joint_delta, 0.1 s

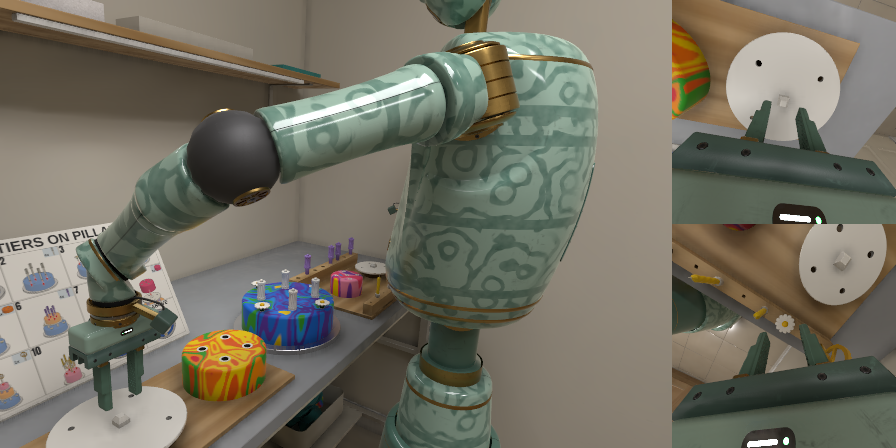R joints -5 105 -69 115 47 -9 25, 140 -504 918, 12 9 -99, 49 -87 -2, 42. L joints 72 45 -106 68 105 -67 28, 487 365 895, 0 0 -100, 27 96 0, 36. Torso joints 472. Base. Camera 55 821 1292, 24 -95 -21, -97 -26 6

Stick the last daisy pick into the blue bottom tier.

R498492504494502495499500 B500500500
